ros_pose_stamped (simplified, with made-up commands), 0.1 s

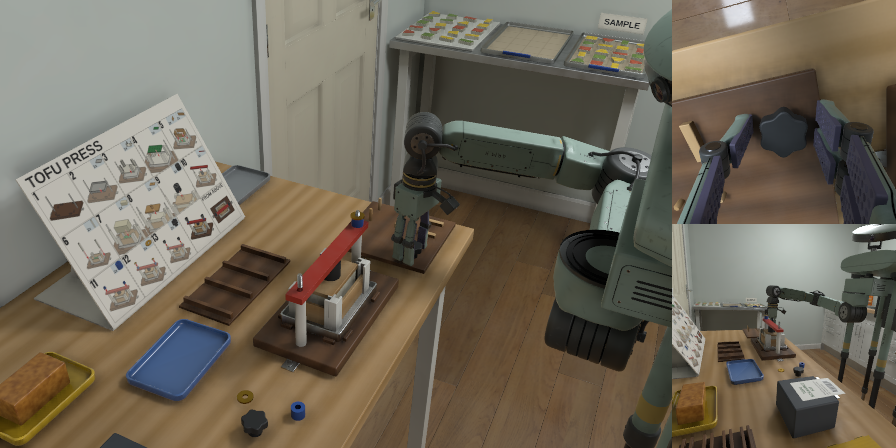R 587 -283 32, 0 0 -100, 23 97 0, 54. Base. Camera 235 795 802, 37 -76 -54, -89 -45 1
pose: {position: {x: 0.5870, y: -0.2827, z: 0.0323}, orientation: {x: 0.114, y: 0.993, z: 0.001, w: 0.000}}
gripper: {position: 0.0543}
base: {forward: 0.0000, left: 0.0000, turn_left: 0.000}

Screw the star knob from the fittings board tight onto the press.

pose: {position: {x: 0.5870, y: -0.2827, z: 0.0322}, orientation: {x: 0.114, y: 0.993, z: 0.001, w: 0.001}}
gripper: {position: 0.0242}
base: {forward: 0.0002, left: 0.0002, turn_left: 0.000}
